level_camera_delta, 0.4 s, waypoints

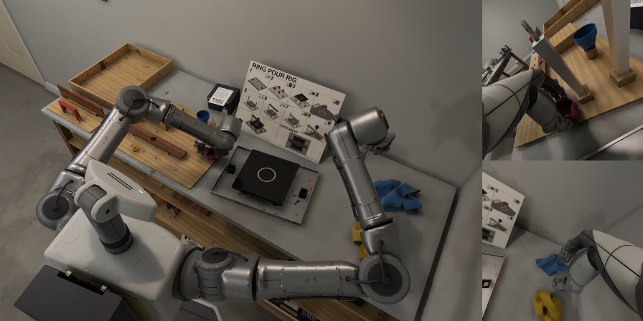R 371 800 688, 0 100 1, 74 -1 67, 46, tips 14 20 134, 25 82 135, 6 82 135, -11 43 71. L -135 1113 968, 0 100 0, 90 0 -44, 45, tips 13 -18 134, 26 -79 136, 7 -80 135, -11 -44 71. Base. Camera 2002, 0 77 64, 100 0 0

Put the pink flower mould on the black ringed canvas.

R500500500500500500501t500500500i500499501m500500500r500500500 L501493500500500500482t504462488i498519494m499518494r500500495 B500500500
